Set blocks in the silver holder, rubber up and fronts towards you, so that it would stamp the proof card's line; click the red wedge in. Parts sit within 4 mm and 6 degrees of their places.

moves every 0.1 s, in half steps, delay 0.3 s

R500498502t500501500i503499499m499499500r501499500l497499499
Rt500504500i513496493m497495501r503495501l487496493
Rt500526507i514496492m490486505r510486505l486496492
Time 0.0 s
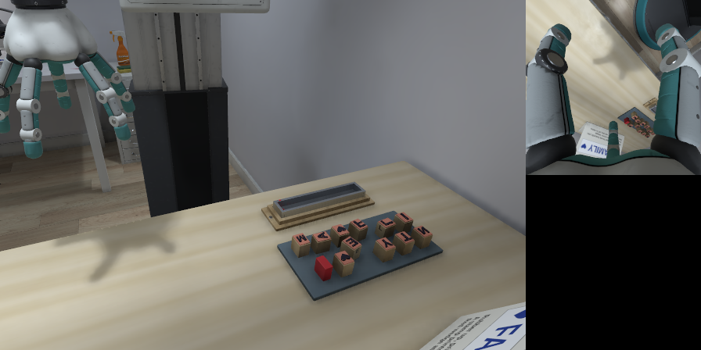C531 R436548369500600500596500526158t500410647i585472647m553573647r447573647l415472647e442403429

Rt500528507i513496492m490486505r510486505l487496492
Rt500528505i512496491m489486504r511486504l488496491
Rt500517501i512496491m489485502r511485502l488496491
Rt500511500i510497492m489485502r511485502l490497492
Rt500508499m489485501r511485501
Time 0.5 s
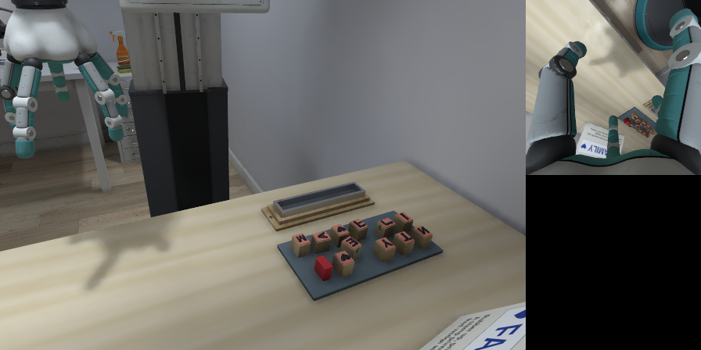C531 R436548369500600500596500526132t500431652i598468640m545562650r455562650l402468640e442403429

Rt500507498i503499497m490485499r510485499l497499497
Rt500508497m490485498r510485498
Rt500510496m490486497r510486497
Rt500511495m490486496r510486496
Rm490487496r510487496
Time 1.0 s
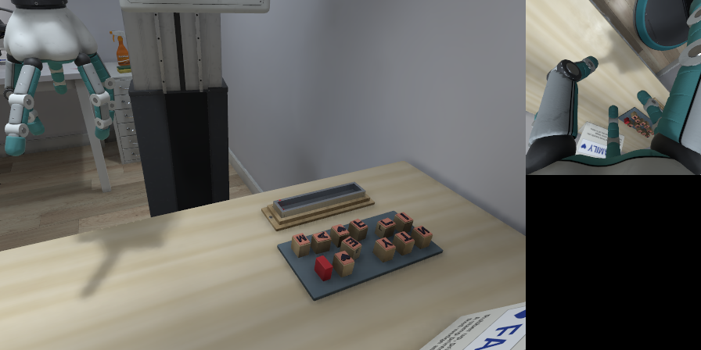C531 R436548369500600500596500526077t500453652i611464630m528538653r472538653l389464630e442403429

Rm492489497r508489497
Rm495493498r505493498
hold
R497498503
hold
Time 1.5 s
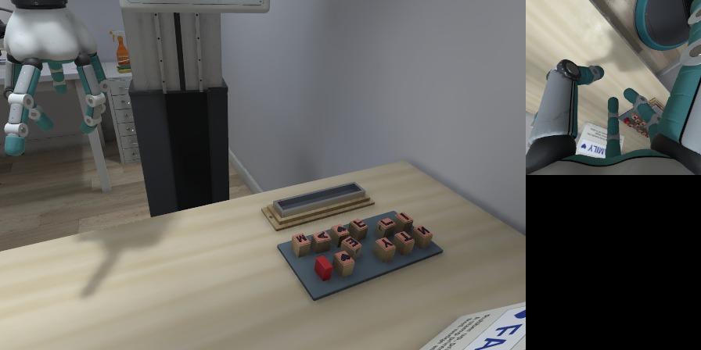C531 R436548369500600500596500526038t500465647i611464630m514519648r486519648l389464630e442403429

hold
R506500501500502500500
R533508498500514500500
R562518492500528500500
R578522490500534500500
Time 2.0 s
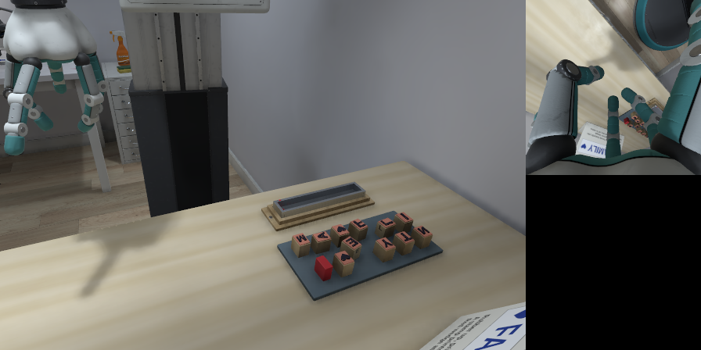C531 R435548369500600500597500526035t500466647i611464630m512517647r488517647l389464630e442403429

R584524491498536500500
R584524491498536500500
R583524489500538500500
R583524489500538498500
R583524489499536498500
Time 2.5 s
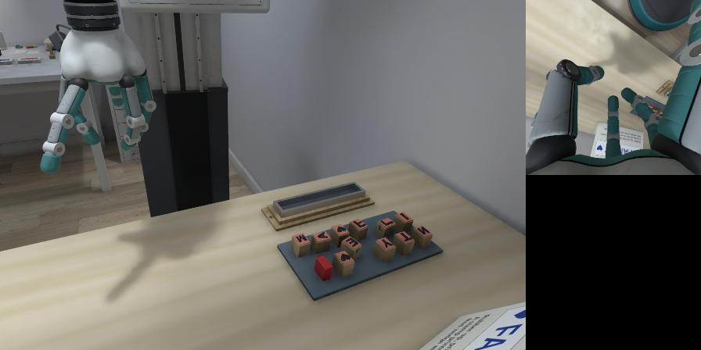C531 R454554366499600500600501499034t500466647i611464630m512517647r488517647l389464630e450406424

R582524491499536498500
R584524491500536498500
R583524489500538500500
R583524489500538500500
R583524489499536498500
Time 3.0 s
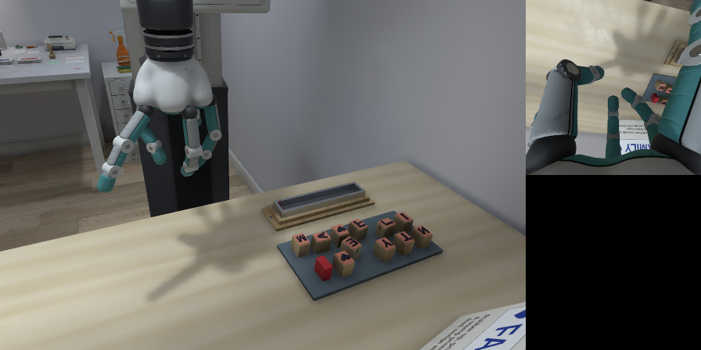C531 R478561363500600500593500464034t500466647i611464630m512517647r488517647l389464630e462413419

R583524489499536498500
R583522489499536498500
R583522489500536500500
R580524490500538500500
R578524490499538498500
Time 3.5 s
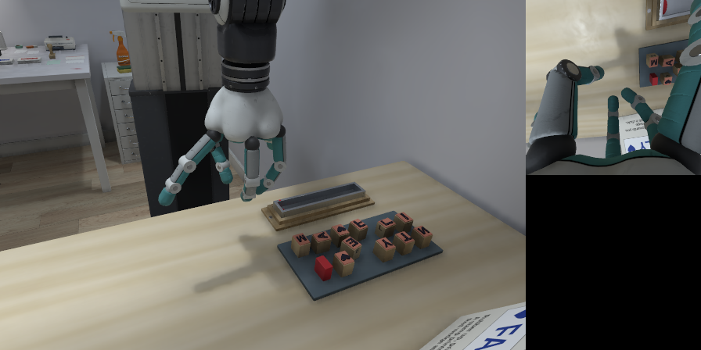C531 R501568360500600500575500434034t500466647i611464630m512517647r488517647l389464630e476422415

R570522490499536498500
R563524492500534498500
R570536492500522498500
R577548489
R570550490498500500500
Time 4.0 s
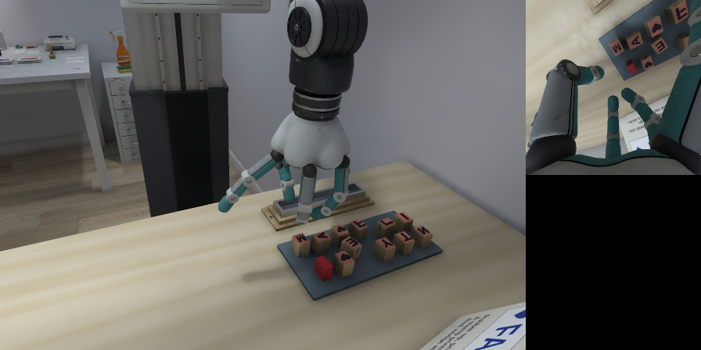C531 R523575356499600500548501412034t500466647i611464630m512516647r488517647l389464630e488433413

R555544495
R529526499
hold
hold
hold
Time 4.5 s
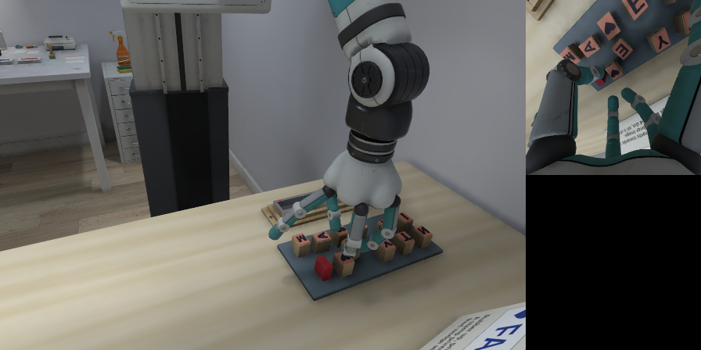C531 R540586354499600500542501409034t500466647i611464630m512516647r488516647l389464630e498450412

hold
hold
R498496500
R496496499
hold
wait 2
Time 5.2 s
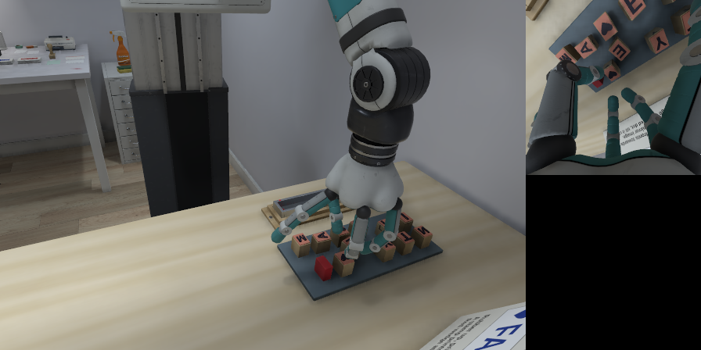C531 R541588354500600500542500409034t500466647i611464630m512516647r488516647l389464630e499452412

R500512502
R501526502500498500500
R501530502
R502522500
R500520502
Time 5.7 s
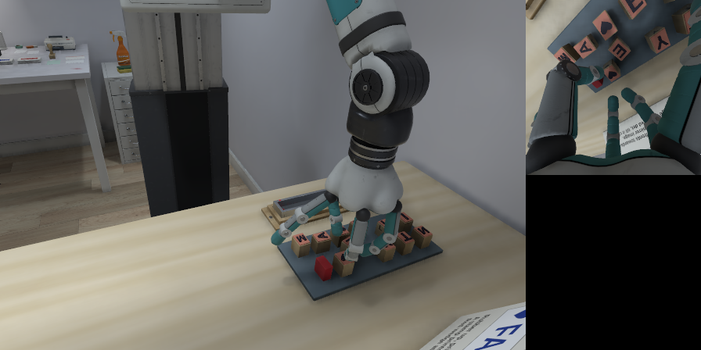C531 R541590354500600500542500409034t500466647i611464630m512516647r488516647l389464630e499453411

R498518501
R498518501
R498518501
R498510501
hold
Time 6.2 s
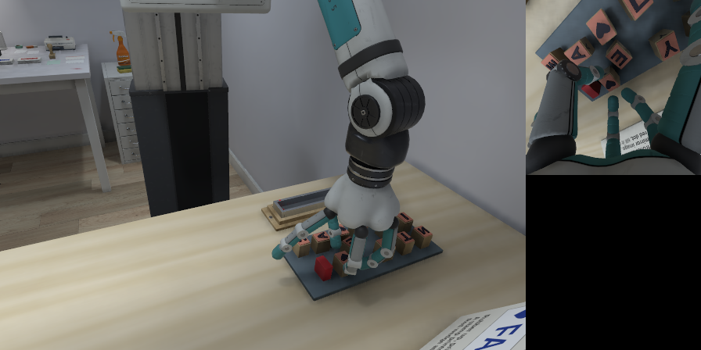C531 R542596354500600500543500410034t500466647i611464630m512516647r488516647l389464630e500459410

R498498501
R498498501500498500500
hold
hold
Rt500505500m498498500r502498500
hold
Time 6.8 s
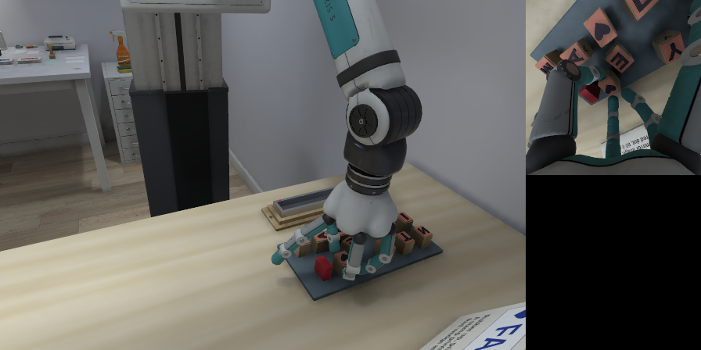C531 R542599354500600500543500410034t500466647i611464630m512516647r488516647l389464630e500461410

Rt500505500
Rm498498500r502498500
hold
Rm499498500r501498500
Rm498497500r502497500
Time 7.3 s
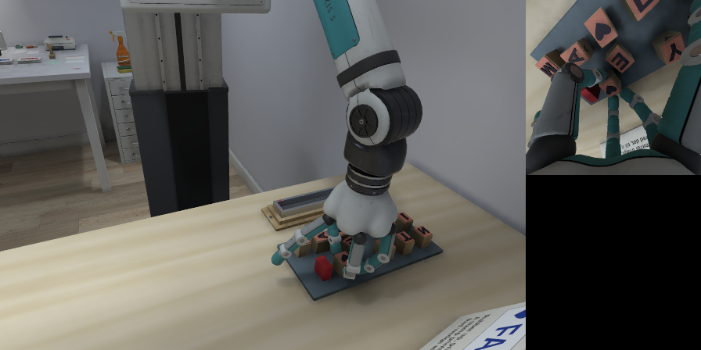C531 R542599354500600500543500410028t500471647i611464630m511515647r489515647l389464630e500461410

Rt500501499m498497499r501498499
Rt500502499m498496499r502497499
Rm498496498r502496498
Rt500504498m498496498r503496498
Rt500505498r502496498
R498492501t500506498
R498468501t500506498m500498499
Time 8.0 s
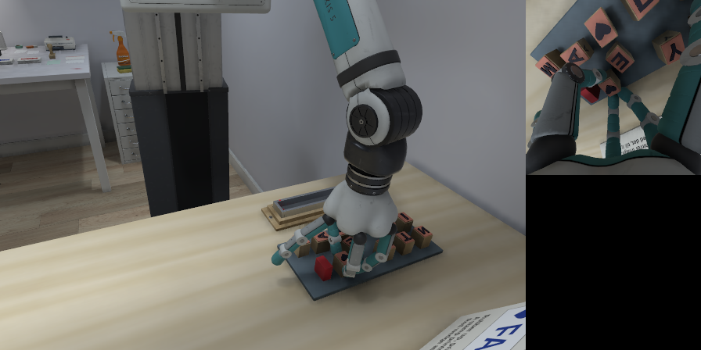C531 R542599354500600500543500410023t500471647i611464630m508512647r492512647l389464630e500461410

R501442506t500507498r500497499
R508440529502500500500
R513456557506500501500
R518476578507502504500
R522490588507502504500
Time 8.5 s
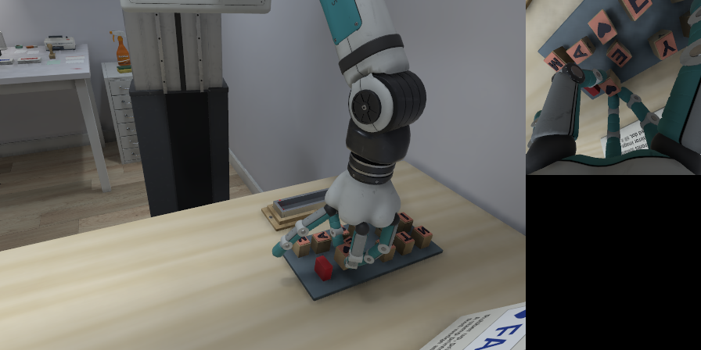C531 R542594354500600500543500410022t500471647i611464630m508512647r492512647l389464630e500456411

R525498592507500504500
R523500592507500504500
R523500592509502504500
R523500592509502504500
R523498592510500502500
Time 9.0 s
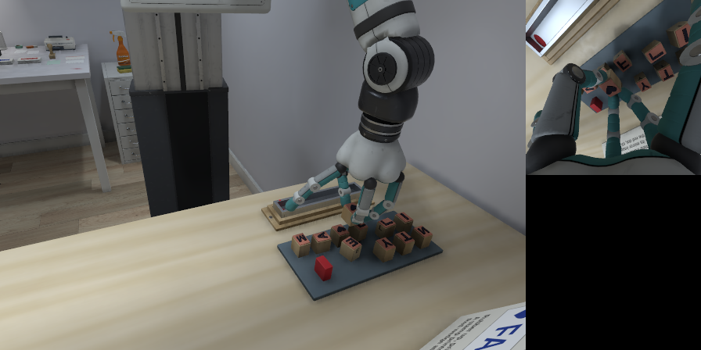C531 R548587375497600505543506410022t500472647i611464630m509513647r492512647l389464630e505446419

R524498590508500502500
R519498576507500504500
R514498561
R506498534504500501500
R501498513
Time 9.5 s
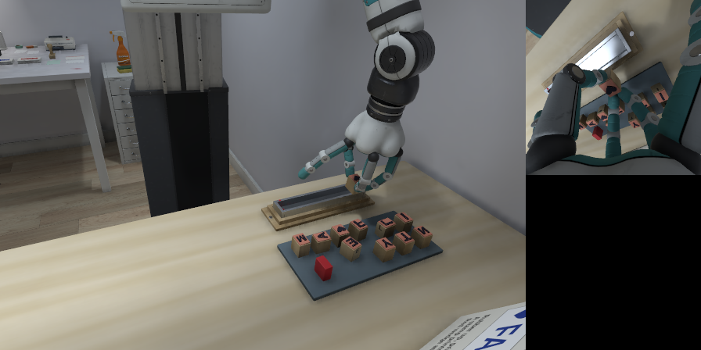C531 R555587400494599513542514410022t500472647i611464630m509513647r492512647l389464630e512442429

hold
hold
R499512504500500498500
R499524506499500498500
R499526506
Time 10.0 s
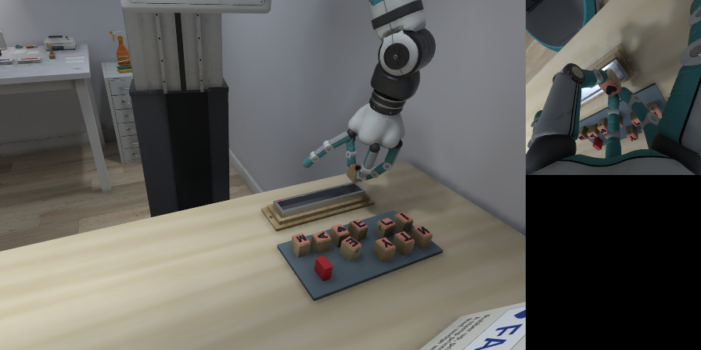C531 R557587408492598515541517411022t500472647i611464630m509513647r492512647l389464630e515441432

R500518502
R499510498499500498500
R499504498497500497500
R498498500491500496500
R497498503485500492500
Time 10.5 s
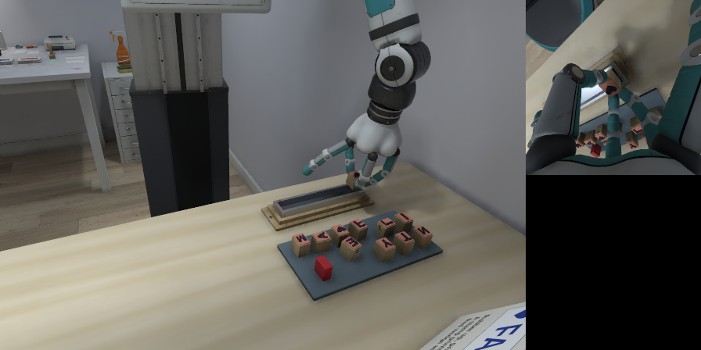C531 R558592409493599515541517411022t500472647i611464630m509513647r492512647l389464630e516445432

R496500507480500491500
R494504509480500491500
R496508507487500493500
R499512506
R501510504
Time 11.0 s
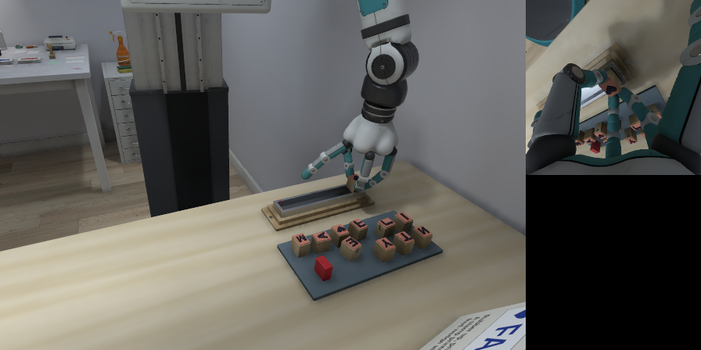C531 R558594408498600504542505409022t500472647i611464630m509513647r492512647l389464630e517442434

R501508504
hold
hold
R500500502t500498500
Rm500498499r500497499
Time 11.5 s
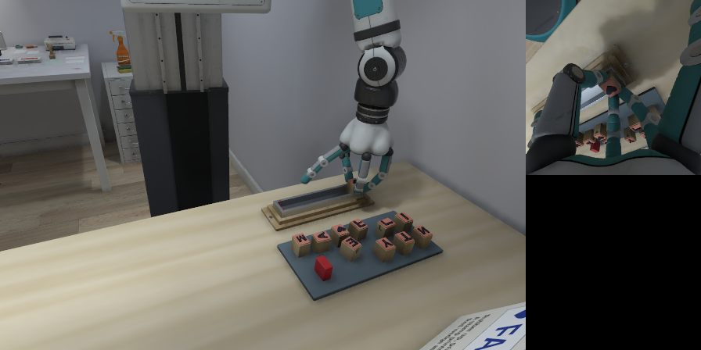C531 R558597409501600499542499409022t500472647i611464630m508513647r492512647l389464630e518443436

Rt500496499m501502500r499502500
Rt500496499
Rt500496499r500503500
Rt500497501r500503500
Rt500499501m502502500r500503500
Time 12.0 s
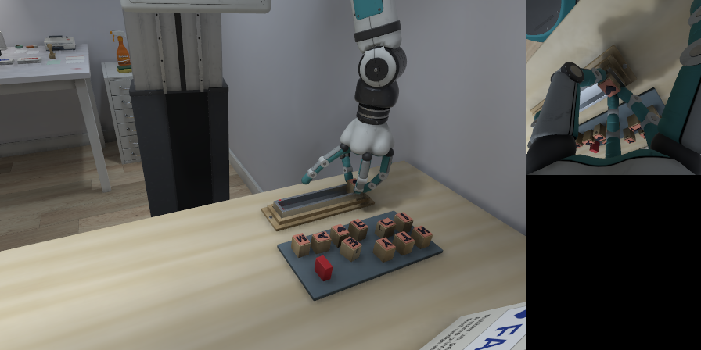C531 R558597409501600499542499409024t500469647i611464630m508512647r491512647l389464630e518443436

Rr499503500
Rt500501500m503501500r498503501
Rm504502501r496503502
Rm503503502r496502502
Rm501502501r495500502
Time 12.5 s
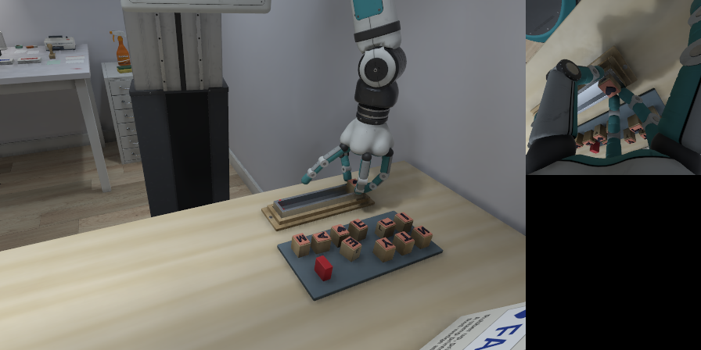C531 R558597410501600499542499409030t500465647i611464630m509514646r491515646l389464630e518443436

Rm499501501
Rm497501501r497499501
Rm497500500r499500501
R496496501m499499500r500501501
R495478503r501502501
R499460496m501499500
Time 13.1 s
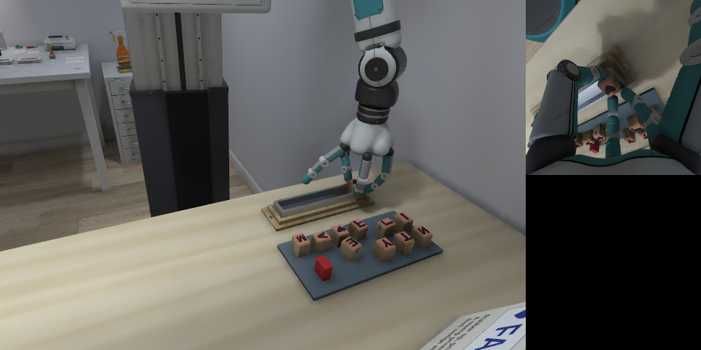C531 R558597410501600499542499409033t500466647i611464630m511517648r488515647l389464630e518443436

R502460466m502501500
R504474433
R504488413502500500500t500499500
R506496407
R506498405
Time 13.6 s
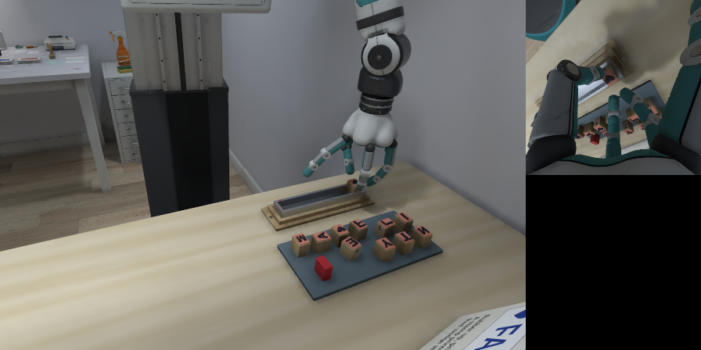C531 R558591408501600499542499409032t500466647i611464630m510516648r489516648l389464630e516439435

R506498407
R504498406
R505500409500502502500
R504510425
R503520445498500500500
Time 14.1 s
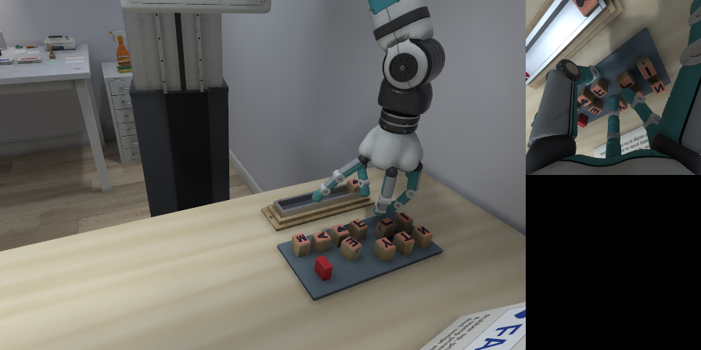C531 R561589381501600500542500409034t500465647i611464630m512517648r489517648l389464630e511448424

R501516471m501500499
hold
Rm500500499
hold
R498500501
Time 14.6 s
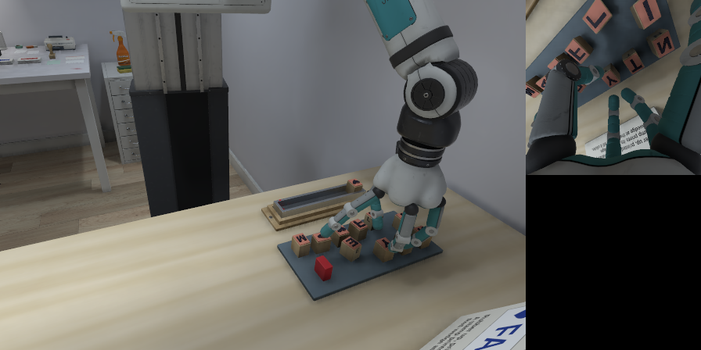C531 R562593363500600500542500409034t500465647i611464630m512517648r489517648l389464630e509461417

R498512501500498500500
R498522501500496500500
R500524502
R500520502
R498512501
